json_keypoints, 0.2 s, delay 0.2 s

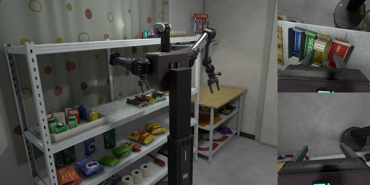R 72 -590 127, -28 -10 -95, -20 98 -4, 110. L 465 -71 143, 4 -22 -97, -31 92 -22, 67. Base. Camera -1179 945 633, 84 -48 -26, -51 -86 -5
{"right": {"points": [106.1, -578.1, 241.5, 85.0, -653.1, 129.5, 58.9, -525.9, 124.6]}, "left": {"points": [460.4, -43.9, 259.9, 451.8, -30.6, 133.2, 478.5, -110.9, 152.7]}, "base": [0.0, 0.0, 0.000]}

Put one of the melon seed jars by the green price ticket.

{"right": {"points": [106.4, -579.7, 240.6, 85.3, -654.7, 128.5, 59.1, -527.4, 123.8]}, "left": {"points": [459.9, 14.2, 260.0, 441.0, 21.5, 134.0, 491.1, -47.0, 152.4]}, "base": [0.1, -0.2, 0.000]}
